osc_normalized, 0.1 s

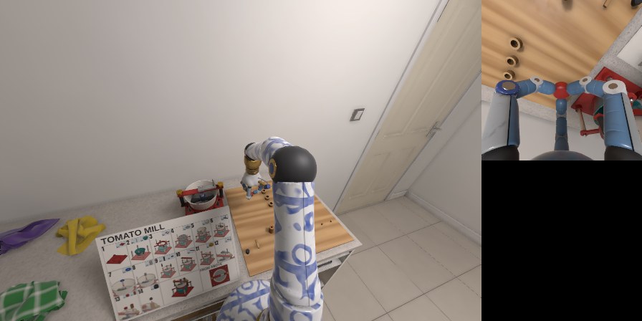R 545 -87 1025, 0 1 -100, 5 100 1, 20, tips 0 -19 131, 15 8 130, -16 8 131. Base. Camera 24 125 1621, 78 -24 -57, -30 -96 0

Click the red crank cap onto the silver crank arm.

[0.029, 0.131, 0.108, -0.001, 0.005, -0.070, 0.93, 0.000, 0.000, 0.000, 0.000, 0.000, 0.000, 0.000, 0.000, 0.000, 0.000, 0.000, 0.000]
